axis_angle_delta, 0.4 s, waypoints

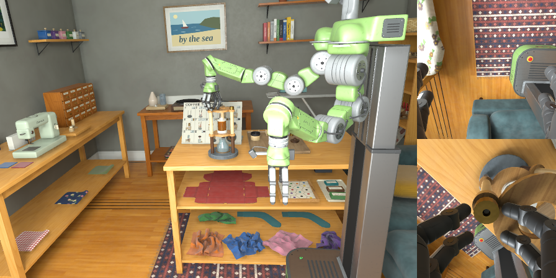R 641 -353 310, -1 0 -100, -62 -79 0, 34, tips 19 -25 146, 18 25 146, -18 24 146, -18 -24 146. L 326 475 218, 1 0 -100, 0 -100 0, 126, tips 18 74 147, 18 -74 147, -18 -74 147, -18 74 147. Base. Camera 394 1386 685, 15 -94 -31, -99 -14 -5

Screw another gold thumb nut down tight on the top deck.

right position: -0.1 0.0 0.1; rotation: -0.11 -0.59 0.80 0.3; gripper: 1.9; thumb: 0.0 0.9 0.0; index: 0.0 -1.0 0.0; middle: 0.0 -0.9 0.0; ring: 0.0 0.9 0.0
left position: 0.0 0.0 0.0
